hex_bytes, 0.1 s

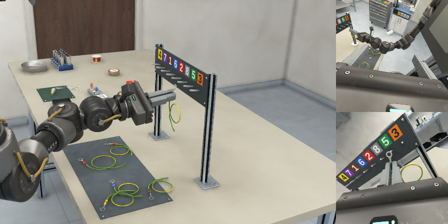R 20 418 1078, 90 -11 42, 42 41 -81, 4. L -419 197 1176, 55 33 -76, -80 -5 -60, 110. Camera 666, 1 40 92, 100 -3 0

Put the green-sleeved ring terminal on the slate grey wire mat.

7D47EA77D85973F7E1FFD800800800800800800000
